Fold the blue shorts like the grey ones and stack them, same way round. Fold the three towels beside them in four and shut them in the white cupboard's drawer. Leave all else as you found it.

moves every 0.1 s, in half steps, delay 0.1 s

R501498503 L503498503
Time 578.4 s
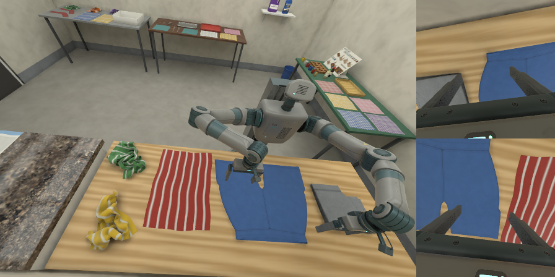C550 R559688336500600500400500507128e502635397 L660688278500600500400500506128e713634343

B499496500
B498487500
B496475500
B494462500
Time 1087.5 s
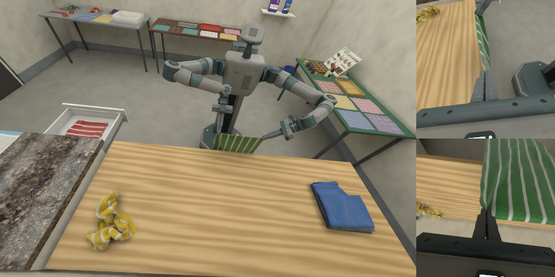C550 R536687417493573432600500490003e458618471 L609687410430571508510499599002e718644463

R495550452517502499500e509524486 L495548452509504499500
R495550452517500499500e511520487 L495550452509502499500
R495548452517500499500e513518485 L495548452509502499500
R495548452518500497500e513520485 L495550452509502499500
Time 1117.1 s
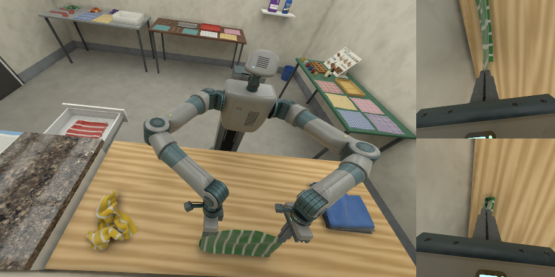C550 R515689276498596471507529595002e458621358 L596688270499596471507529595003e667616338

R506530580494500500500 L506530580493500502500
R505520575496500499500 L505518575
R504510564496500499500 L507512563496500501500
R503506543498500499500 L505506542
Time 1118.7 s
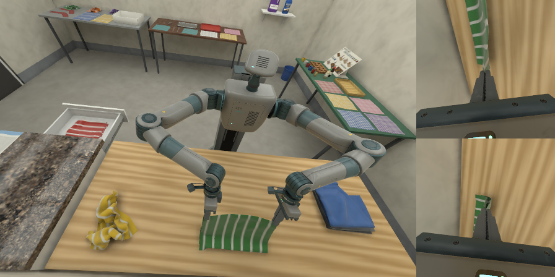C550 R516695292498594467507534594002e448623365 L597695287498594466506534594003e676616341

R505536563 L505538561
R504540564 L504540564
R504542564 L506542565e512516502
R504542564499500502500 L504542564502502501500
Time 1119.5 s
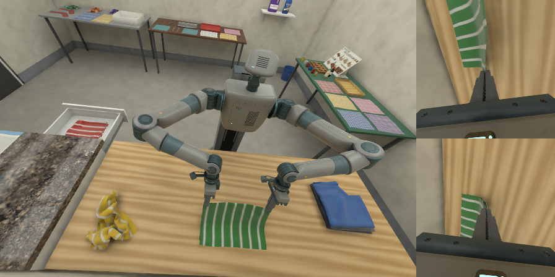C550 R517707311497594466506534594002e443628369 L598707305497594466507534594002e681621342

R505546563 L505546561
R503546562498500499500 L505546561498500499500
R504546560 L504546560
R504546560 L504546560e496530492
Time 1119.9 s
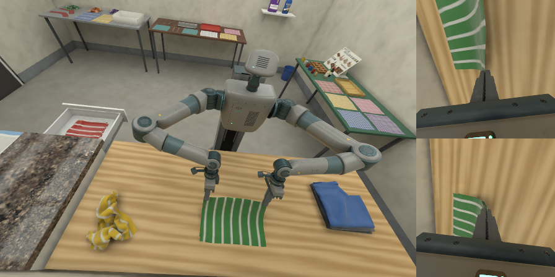C550 R517715320497594466506534594002e441633370 L599715314498594466507534594002e682626342

R505546561498500499500 L504546560497500501500e492532493
R504548560 L505548561
R504548558497500501500 L504548558497500501500
R504548558496500501500e501536498 L504548558
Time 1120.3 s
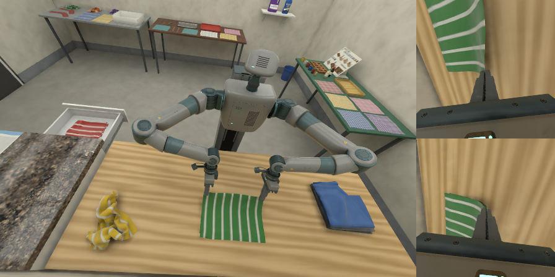C550 R518722329498593465506535593002e439638371 L600722323497594465507535593002e681631340

R504546554 L504544554498500499500
R503540547 L503540547496500499500
R502532539 L504532539
R503524528 L503526530
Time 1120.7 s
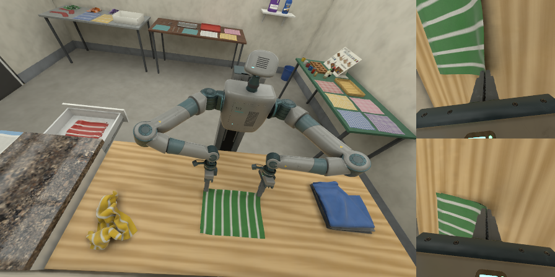C550 R518730338497593463506537593002e439644371 L600730332497593464507536593002e680638339

R502514520
R503508511
hold
hold
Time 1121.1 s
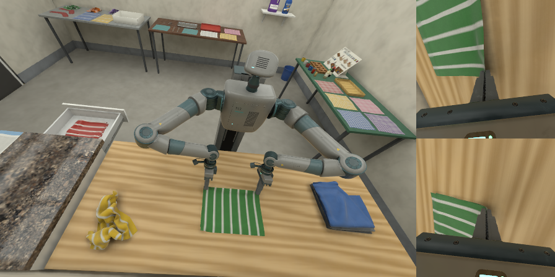C550 R519733341497593463506537593002e439647371 L601733335498593463507537593002e679642339

hold
hold
hold
R500498500498500499514 L501498503499500502514
hold
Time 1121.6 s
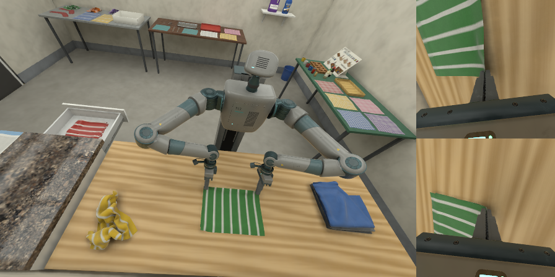C550 R519733341497593463506537593002e439647371 L601733335498593463507537593002e679642339

hold
R501498503
R501498503500500500512 L499498502500500500512
hold
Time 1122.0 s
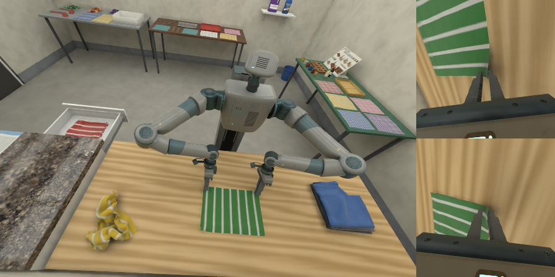C550 R519733341498593462506538592028e439648371 L601733335497593463507537593028e679642339

hold
hold
R501488511 L501488509
R502474520 L501476517
R504456527 L502458526
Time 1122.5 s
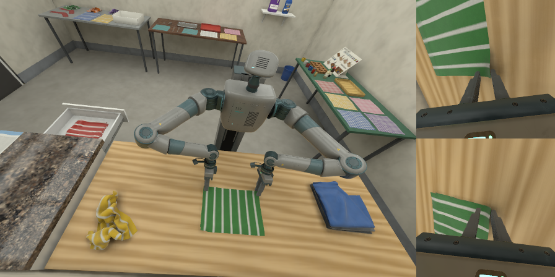C550 R519733342498593463506538592028e439647371 L601732336497593463507537593028e679642339

R504442527502500501500 L501444528501500498500
R502432520508500501500e503444499 L501436521507500498500e499440504
R501428509515500501508 L499430508513500498507e510432509
R501426496521500500500 L499428496520500498500e516426516
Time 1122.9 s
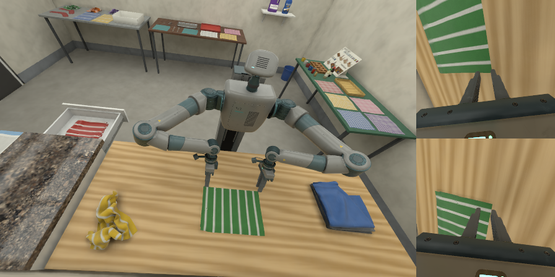C550 R519724345498593464506536593028e439643371 L601724339498593464507536593031e679636339

R502428486523502499512 L498430487523500499506
R501432477523502499500 L499432479523500499500
R500438473520500498503 L499438472521500499504
R499450472515500499500 L499448472517500499500
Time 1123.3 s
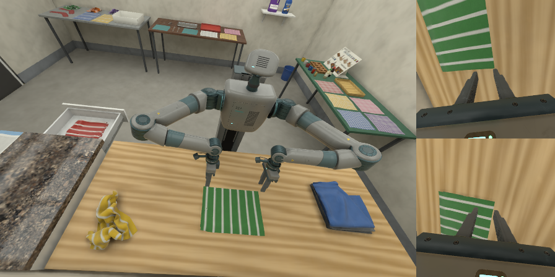C550 R519713343497597476507524597045e439632372 L601713337499597476507524597046e682625342

R499462477511500497500 L497462476513500500500
R499476485 L497476484
R501488492504500499500
L501494498
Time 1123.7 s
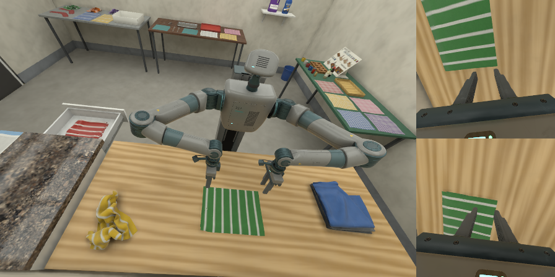C550 R519708339498598482507518598045e439627372 L600708333499598482507518598046e683621343

hold
hold
hold
R503490505500506500500 L497490489501506498500
R506482506503514499503 L494482473503514499503
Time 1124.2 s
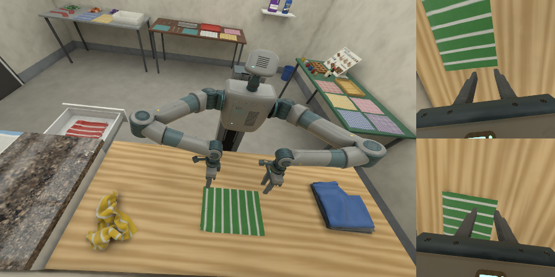C550 R519707339498599483507517598045e439627372 L600707333499598483507517598046e683620343

R514468509505526497500 L488470452505526497500
R520460511508536496504 L483462438508534496500
R524456510509542497500e527468481 L477456427509540497500
R526456511510544495500e526468483 L474454424510544495504
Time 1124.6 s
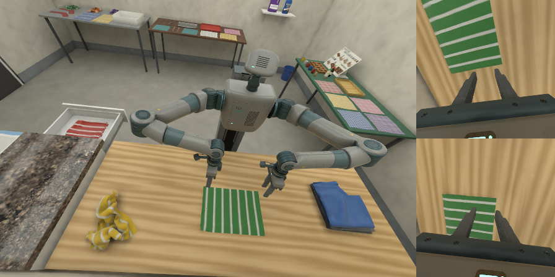C550 R520704339498599485518515597051e441625371 L599704327498599485518515597049e682619343

R527458509510544495500e528466484 L474456426510544495500
R530460510510544495504e526474483 L470458429509544497500
R531464508510544495500 L469464433509544497500
R534468507510544495500 L468470437508546496500e446498478
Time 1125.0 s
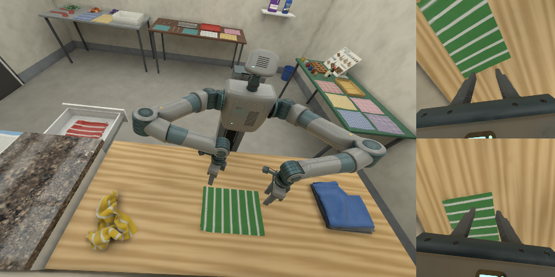C550 R525697340497600491541509591055e445619369 L594697315498600492541508591053e677617341

R534474505510544495500 L465476440508546496500e440500476
R535480503510544495500 L465480445508546496503
R535488503508546496500 L464486448508544496500
R535492501505546497500 L465492453507544498500
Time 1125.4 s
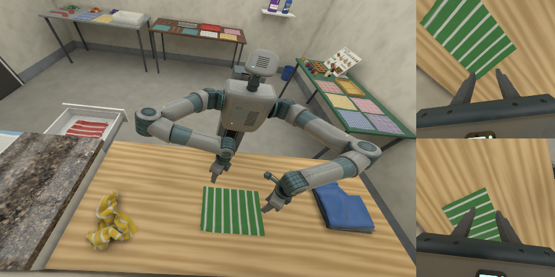C550 R530693341499600497562503578055e449617366 L589693305499600497562502578056e668617338

R540496500503546499500 L459496457506544500500
R540498498501544498500 L459498459506546502500
R545498498501544498500 L455500462504546501500
R545500498500546500500 L453500464504546501500
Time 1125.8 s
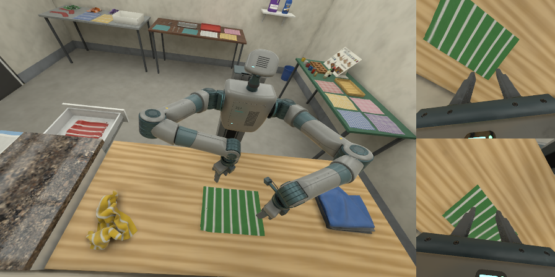C550 R536692341500600500580501560055e454615362 L583692297500600502579499561056e659619334

R547500497500546500500 L448500466503546503500e428518483
R549502497500546500500 L445500467503546503500e425514486
R552502496500546500500e548488476 L443502469503546503500
R554502495498546499500e552488475 L442502473504546501500
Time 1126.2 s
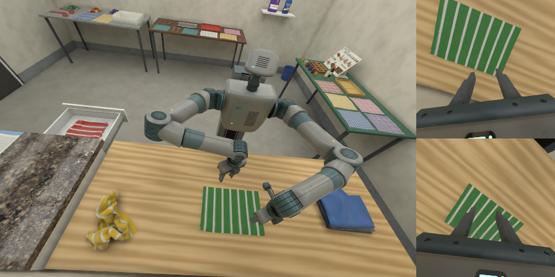C550 R543693340500600500592500539055e461614358 L575693291500600505592498539056e648622332

R557504493498546499500e554488476 L438504476506546502500
R557506493498544499500 L437506480506544502500
R555506493500542500500 L438506484504542501500
R551506493500538500500 L443506488503538503500
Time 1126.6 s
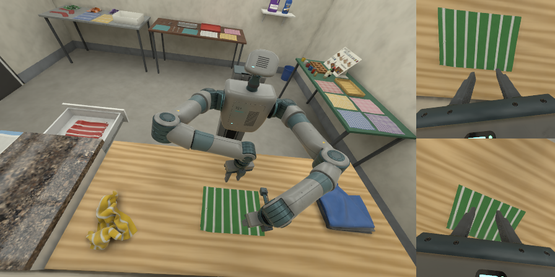C550 R551694339500600500599501514055e470611355 L566694287501600508599498515056e635624330

R542504495500530500500 L454504493501530503500
R530504497500522500500 L468504496501522503500
R520502498 L481502500500514500500
L491500501
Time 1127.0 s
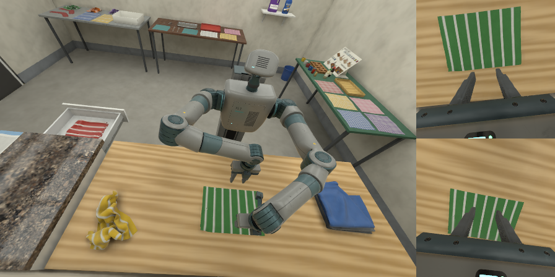C550 R558694337499600500600501497055e477611352 L558695285501599510600499498056e624627330

R506500502499502497500
L499498502
R501498503
R501498503500500500500
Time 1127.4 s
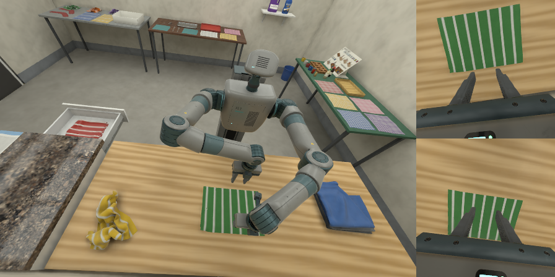C550 R559695337500600500600500493055e478611351 L556695285502599510600499493056e622627331

L501500503
R501508503e503510499 L501508503e494510500
R501522503e503526499 L501522503e494526500
R501542503e501546498 L501542503e494544500
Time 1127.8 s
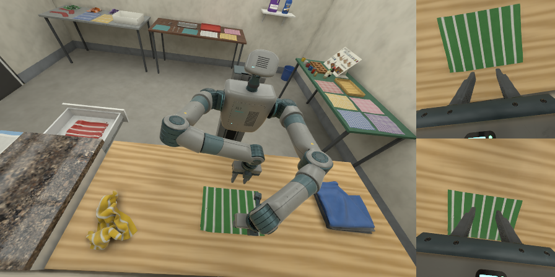C550 R559695337500600500600500493055e478611351 L556695284502599510600499493056e622628331

R500558500e501560496 L501558503e494562498
R500560500e501562496 L501560503e494562498
R500556500e501558498 L501554503e494558500
R501556503e501560498 L501554503e494560500
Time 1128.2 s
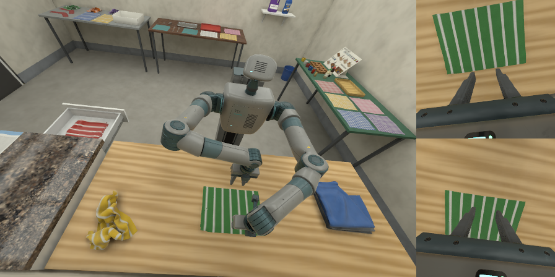C550 R559703337500600500600500493055e478619351 L556703284502599510600499493056e622635330

R501552504e501560498 L501552503e494560500
R501550504e501556498 L501550503e494558500
R501538503e500548500 L501538503e494548500
Re499534502 Le493534502
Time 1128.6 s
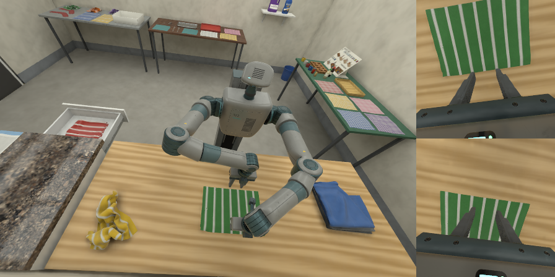C550 R559712337500600500600500493055e478627351 L556712284502599510600499493056e622643330

L501508503
hold
hold
hold
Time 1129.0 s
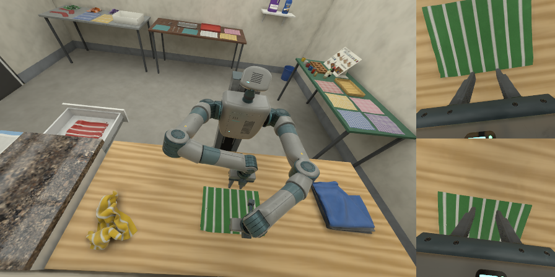C550 R560715337500600500600500493055e478631351 L556715284502599510600499493056e622647331

R500510500
R500522500
R501538498
R501550498
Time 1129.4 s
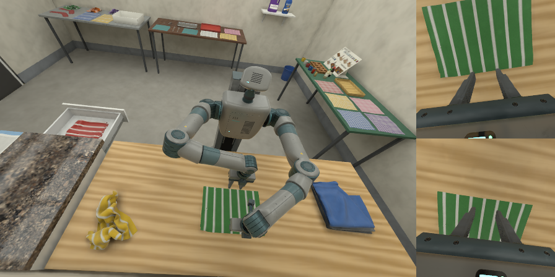C550 R559716337500600500600500493055e478632351 L556715284502599510600499493056e622647331

R501560498500502500500
R499562496
R499560497
R499552497
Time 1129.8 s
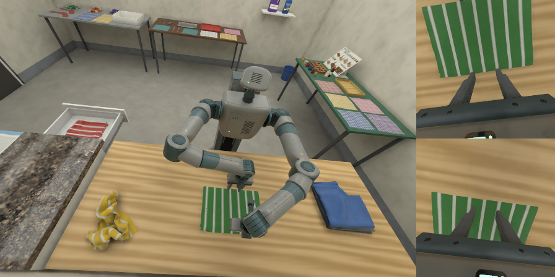C550 R559725336500600500600500493055e478637349 L556715284502599510600499493056e622647331

R501544498
R501532498
hold
hold
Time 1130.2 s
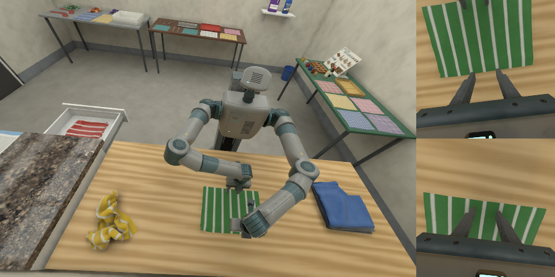C550 R559732336500600500600500492055e478642348 L556715284502599510600499493056e622647331

R501502503
hold
hold
hold
R499502502
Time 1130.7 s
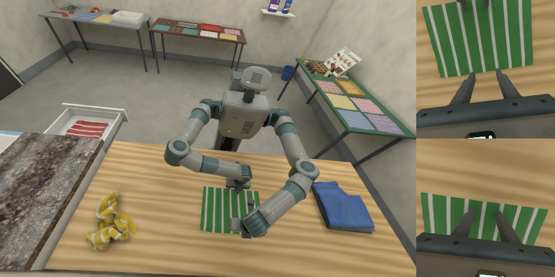C550 R559734336500600500600500492055e479643348 L556715284502599510600499493056e622647331

R499508502
R499512502
R501512503
R501512503
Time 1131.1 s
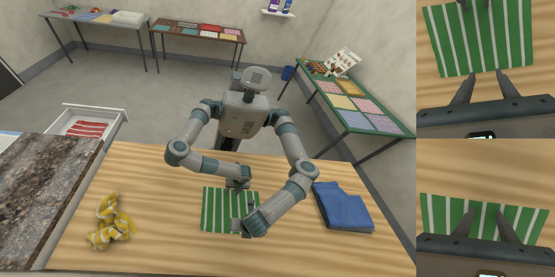C550 R559735336500600500600500492055e478644348 L556715284502599510600499493056e622647331

R501512503
hold
hold
hold
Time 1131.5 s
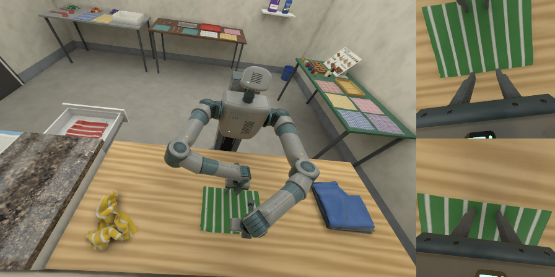C550 R559737336500600500600500492055e479645347 L556715284502599510600499493056e622647331

hold
hold
R501500503
hold
hold
R501502503
hold
hold
hold
R501504503
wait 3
R501502503
hold
hold
R501502503499500502500
R501504503
hold
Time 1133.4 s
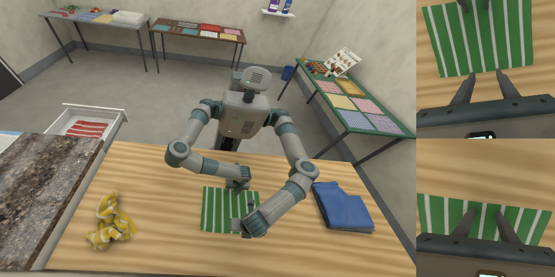C550 R559737336500600500600500492055e479645347 L556715284502599510600499493056e622647331

R501502503
hold
hold
R501504503
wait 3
R501502504
R502502507
R503502511
R502502513
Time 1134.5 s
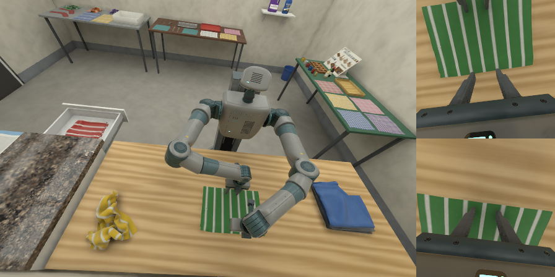C550 R559737336499600499600501492055e479645347 L556715284502599510600499493056e622647331

R501502515501498503500
R501502517
R503502518
R502502520
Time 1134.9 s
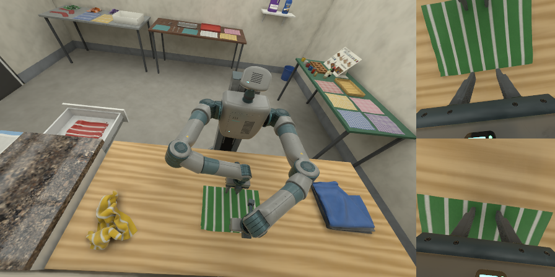C550 R560737338499600500600501493055e480645347 L556715284502599510600499493056e622647331

R503504518
R501504517500500500500
R501502515
R500502513
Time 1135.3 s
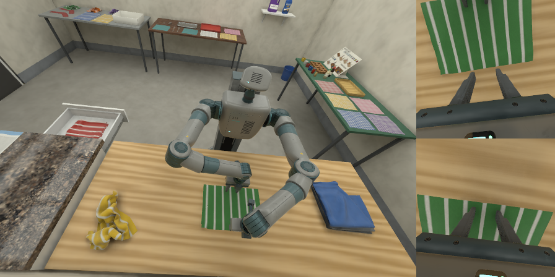C550 R560737340499600500600501493055e480645347 L556715284502599510600499493056e622647331

R501502511
hold
hold
R501504504
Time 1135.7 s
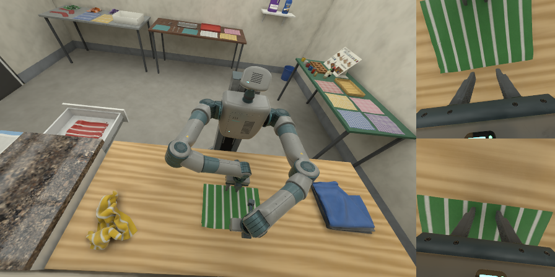C550 R560737341499600500600501493055e479645347 L556715284502599510600499493056e622647331

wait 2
R501498504 L500508506497500501500
R501494503 L501518511
R501490503 L500526513495498503500
R502486501 L499528515495498503500
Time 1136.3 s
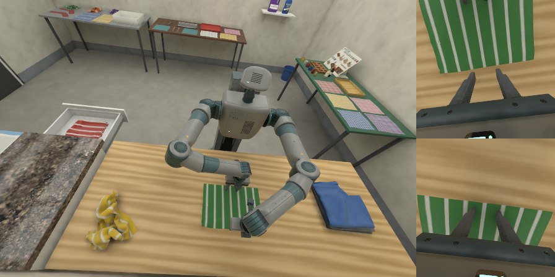C550 R560737341499600500600501493055e480645347 L556717285501600509600499493056e623648330

R499484502 L499528515493498502500
R499484502 L499528515
L501520511496498501500
hold
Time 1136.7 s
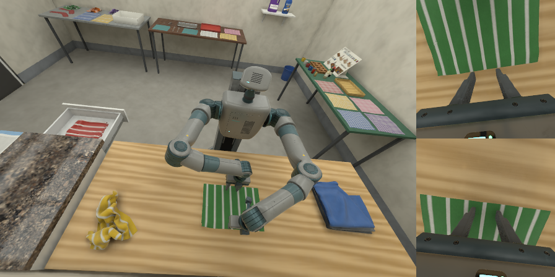C550 R560735341499600500600501493055e479644347 L556721287500600506600500494056e627650330

hold
hold
hold
R501498504 L501506504
R498498506 L499516508498500499500
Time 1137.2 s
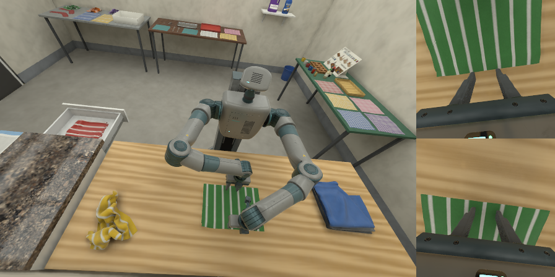C550 R560734341499600500600501493055e479643347 L556722287500600505600500495056e628650330

R497496510500498500500 L500530513496500501500e505514497
R494494511501496498500 L499540516494500500500e509514499
R494494511 L501544517494500500500
R494494511 L501542517494500500500
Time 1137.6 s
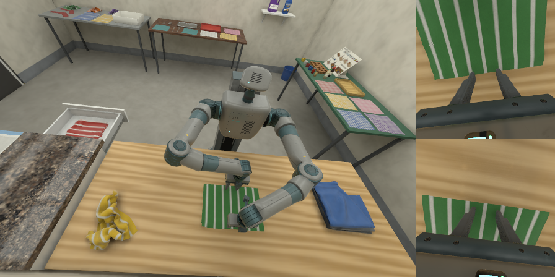C550 R559734342499600500600501494055e479643348 L556726289500600504600500495056e629651330

R495496509499498497500 L499534515
R498496508 L501526511496500501500
hold
R499498504 L501506504
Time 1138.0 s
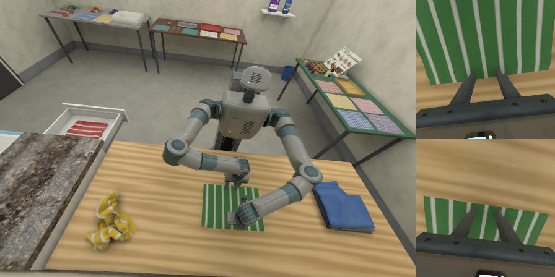C550 R558733343500600500600500495055e477643348 L556733291500600500600500495056e631654329

hold
hold
hold
R501504503 L501502503
R501508503 L501508503
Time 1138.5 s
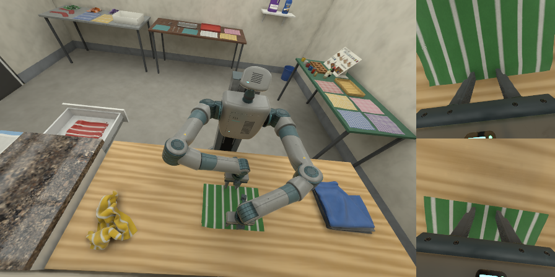C550 R558733344501600500600499495055e476643349 L556733291500600500600500495056e631654329

R501512503502500501500 L501512503
R499514502 L501514503
R499516502 L499514502
R499516502 L499512502500498500500
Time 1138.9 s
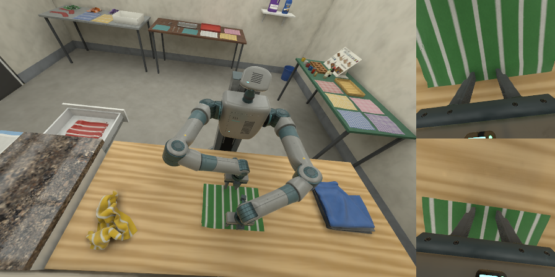C550 R558735344500600500600500495055e477644348 L556735291500600500600500495056e631655329

L499508502
R501506503 L501504503500500500497
hold
hold
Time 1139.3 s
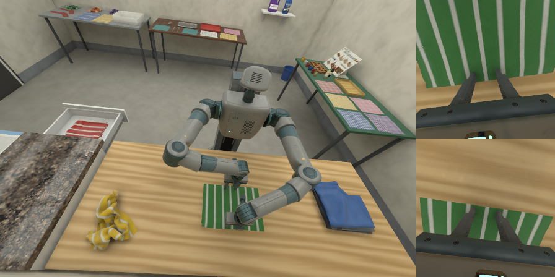C550 R558737344500600500600500495055e477646348 L556736291500600500600500495053e631656329

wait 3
L501504503500500500503
R501504503 L501506503
hold
R501506503 L501506503500500500497
